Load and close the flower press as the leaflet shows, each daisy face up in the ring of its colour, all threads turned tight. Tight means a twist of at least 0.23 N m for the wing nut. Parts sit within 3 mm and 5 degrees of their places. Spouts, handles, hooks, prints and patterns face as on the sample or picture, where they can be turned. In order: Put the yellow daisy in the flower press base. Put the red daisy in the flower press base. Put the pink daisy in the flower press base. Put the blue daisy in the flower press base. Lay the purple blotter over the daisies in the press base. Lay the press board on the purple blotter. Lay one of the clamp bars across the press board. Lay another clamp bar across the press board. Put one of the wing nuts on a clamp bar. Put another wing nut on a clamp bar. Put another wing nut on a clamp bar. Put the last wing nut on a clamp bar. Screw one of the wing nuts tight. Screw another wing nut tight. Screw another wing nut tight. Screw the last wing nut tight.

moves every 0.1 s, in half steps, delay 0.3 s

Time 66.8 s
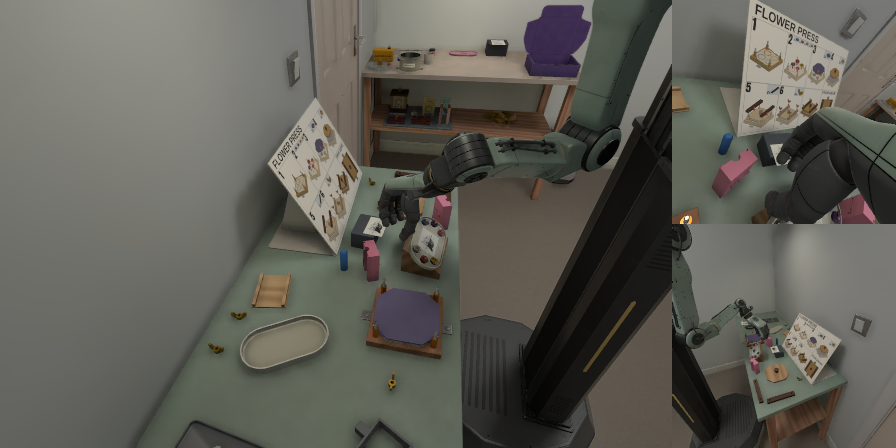C538 R530631423489599497459498591037t520528648i527584649m505586649r484585645e630590435

R512500555501538503500i500501500m499500500
R514500556501538503500m500501500
R514500556501538503500m501500500
R516500555501536504500
R521500554502536505500
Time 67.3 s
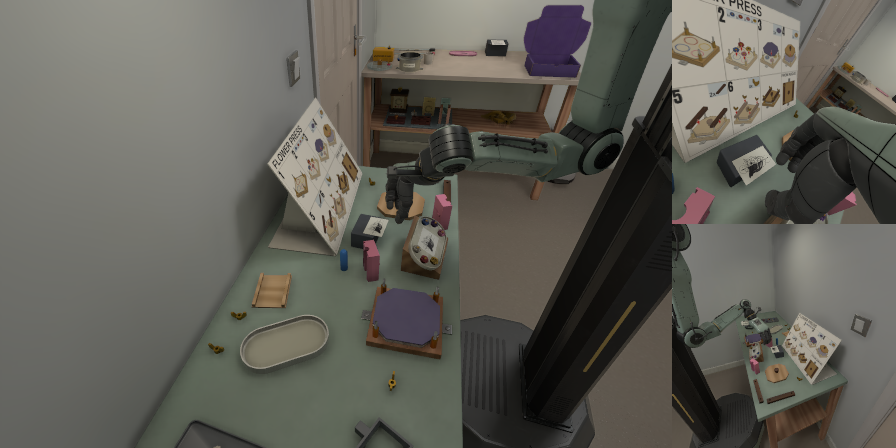C538 R533631439486599501493498600038t520527648i527584650m505585650r484585645e629590432

R524500556503538503500
R524500558501538503500
R524502558501538503500
R524504558503538503500
R525506560504538501500
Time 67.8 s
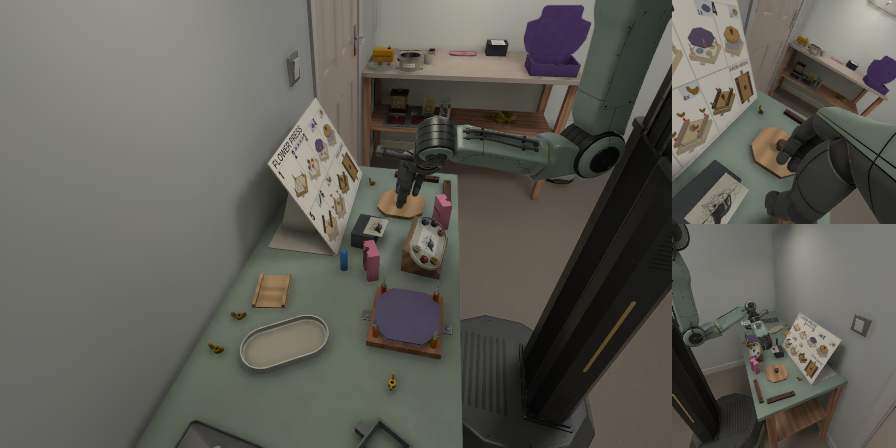C538 R539631455483598506528499596038t520527648i527584650m506585650r484585645e628590429

R524510562502536501500
R521518565503536503500
R518526566503536503500
R514528556504530501500
R508526541504522501500
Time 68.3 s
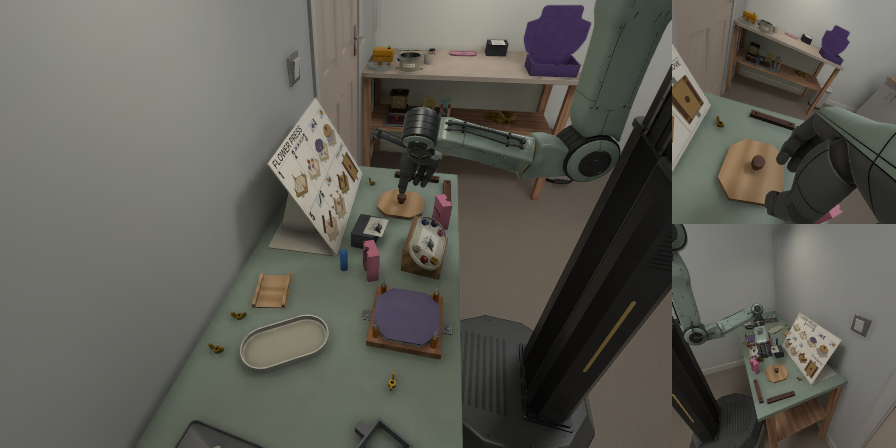C538 R545634472484598514560499580038t520527648i527584650m506585650r484585645e624591427

R503518522502512501500
R500506506
hold
hold
R490524511
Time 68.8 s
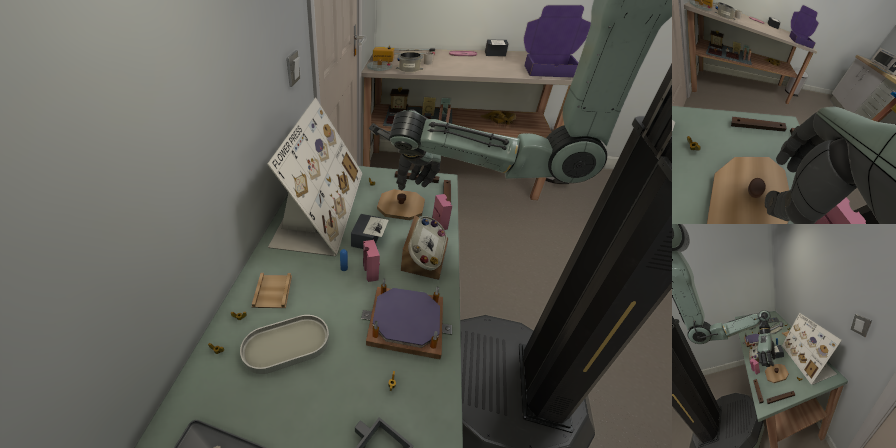C538 R547639482485597517573499568038t520527648i527584650m506585650r484585645e620591427

R479550522
R479558522
R484552515
R493540508
R499528502
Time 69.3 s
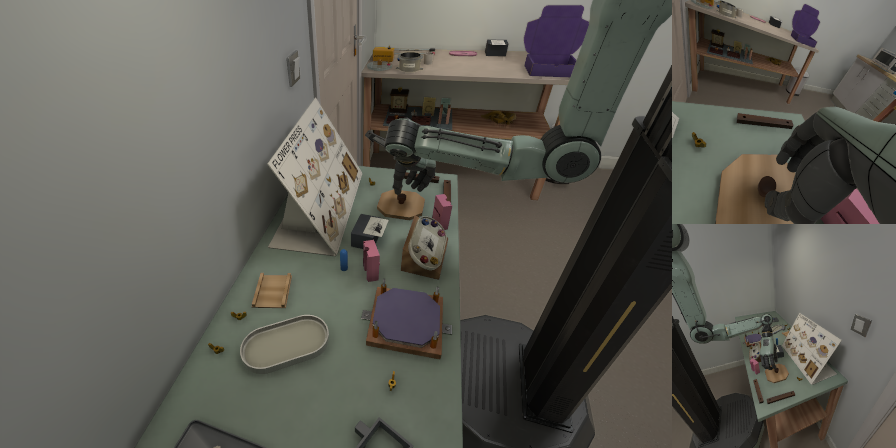C538 R544648485486597518573498568038t520527648i527584650m506585650r484585645e616591428

R500514500
hold
hold
Rt500501500i500499500m500499500r500499500
R500500500t500504500i500496500m500496500r500495500
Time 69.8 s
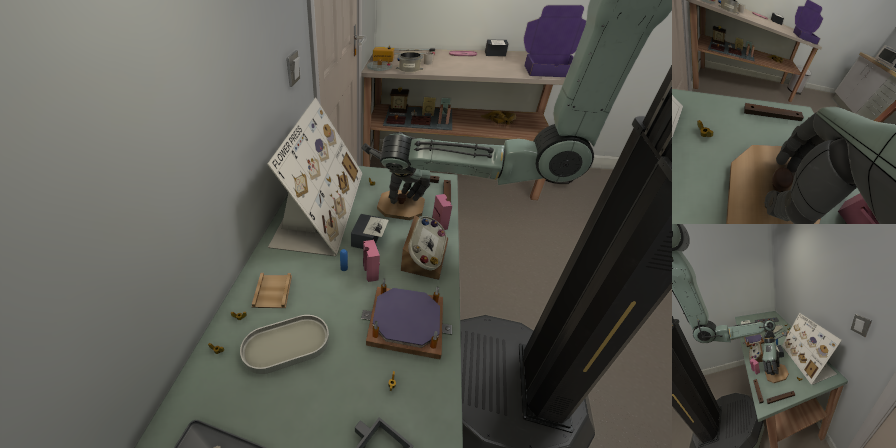C538 R543654486486597518573498568038t520527648i527584650m506585650r484585645e614591428

hold
Ri500496500m500496500r500495500
Rt500503500i500496500m500496500r500495500
Ri500496500m500496500r500495500
Rt500503500i500495500m500496500r500495500
Rt500503500i500495500m499500500r500495500
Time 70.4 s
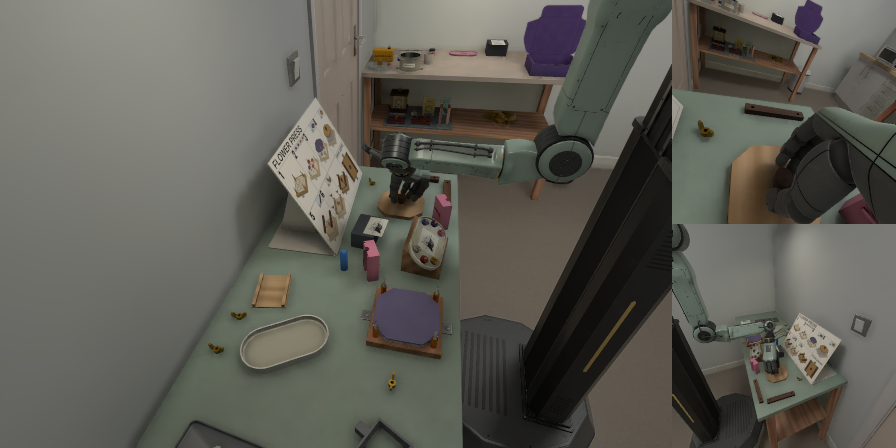C538 R543654486485597518573499568030t520531648i527580650m506580650r484579645e614591428

Rt500503500i500495500r500495500
Rt500503500i500495500m500502500r500495500
Rt499503500i500500499r500495500
Rt500503499i500498499m500498499r499500500
Rt501510497i500494498m500496499
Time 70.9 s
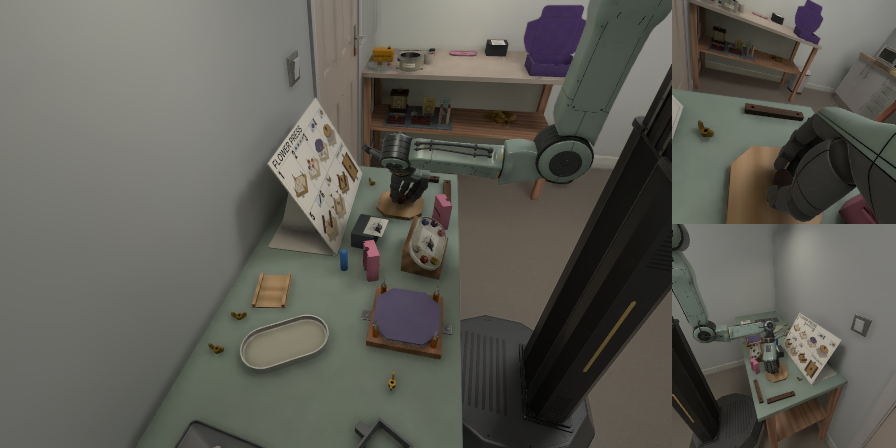C538 R543654486485597518573498568022t520535648i527573650m505578650r484571645e614591428

Rt502516495i499490497m500494498r500502500
Ri499489497
Rt501515496r500499500
Rm500496499
hold
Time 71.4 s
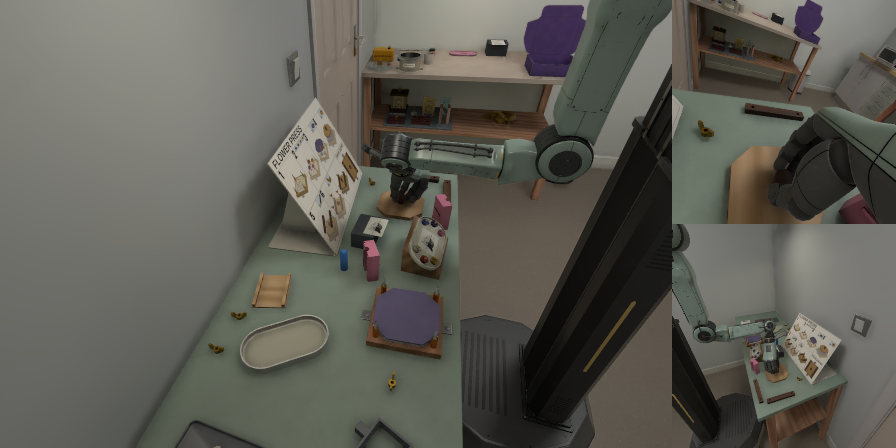C538 R543654486486597518573498568017t520538648i527572650m505576649r484570645e614591428

Ri500489497m500495499
R500496500
R500480500
R500458500t502516495i499489496r500499500
R501432498500498500500t502516496m501495498
R498414493500494500500
R494412476500484500500t503518495i500488496m501494498
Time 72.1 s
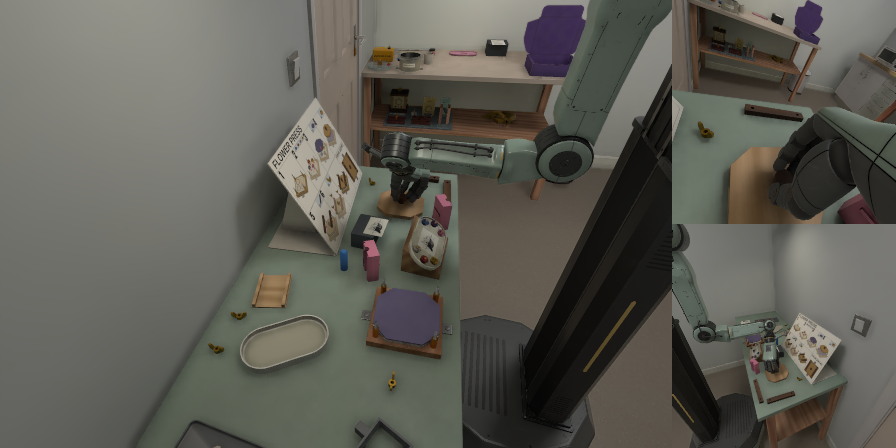C538 R543651486485597518573498568017t519538648i527572650m505576650r484569645e615591428

R490418458501474498500t503521493i500486495
R483436436501466498500t503523492i499485494m500493497
R477456422500464500500
R476476415500462500500t503523492i499484494m500492497r500499500
R476488415498462499500
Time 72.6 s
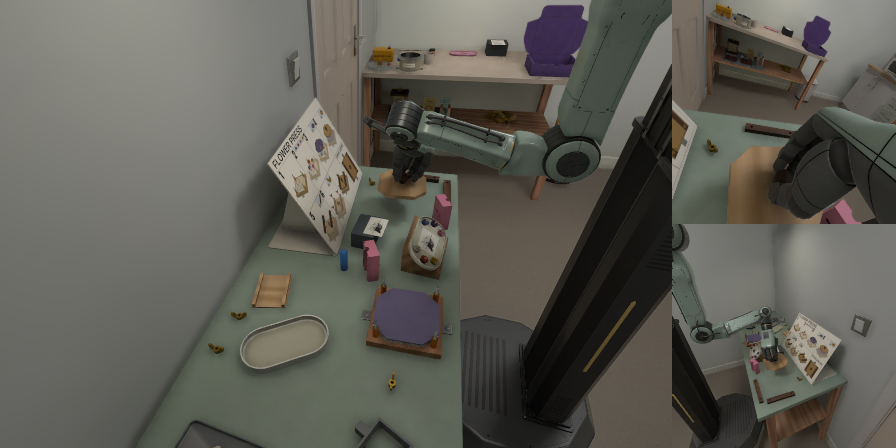C538 R541629479483597516562498578017t520538648i528571650m505576650r484569645e619591427

R477496417498462499500
R478500420497462501500
R483502419497462501500
R484502420498462499500
R486502421498462499500
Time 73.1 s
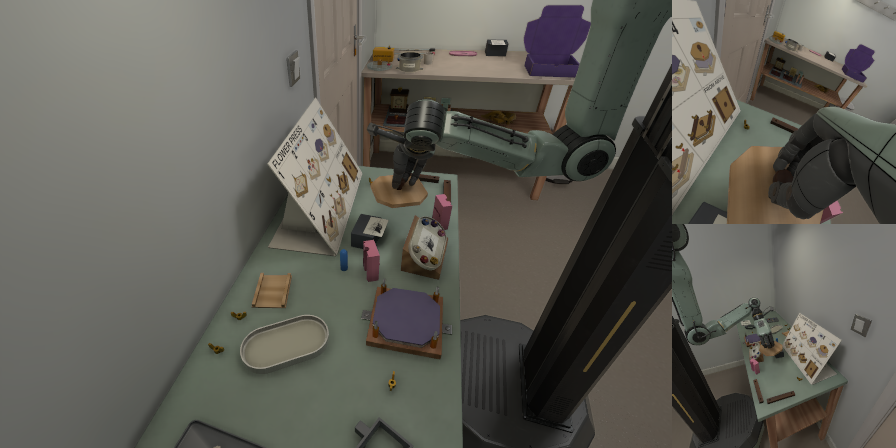C538 R535624456479597510531497595016t520538648i528571650m505576650r484568645e625591429

R490502422497462501500
R495502420497462501500
R499500421498462499500
R502500420498462499500
R504502418498462499500
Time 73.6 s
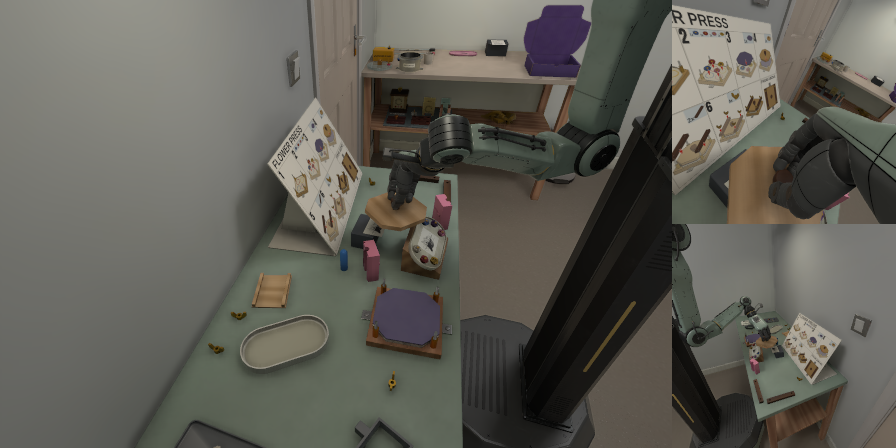C538 R531625434477597502496497600016t520538648i528571650m505576650r484568645e628590434

R509502416498462499500
R512502415498462499500
R514504414498462499500
R516506410498462499500
R513514405498462499500
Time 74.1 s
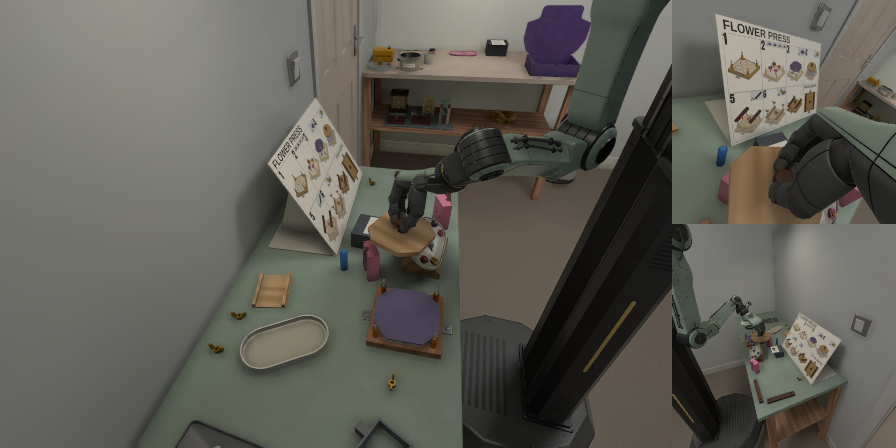C538 R533625412479598494462497592016t520538648i528571650m505576650r484568645e628590438

R512522404498464499500
R505530421496470499500
R500532442496478499500
R498520470498488499500
R500506489
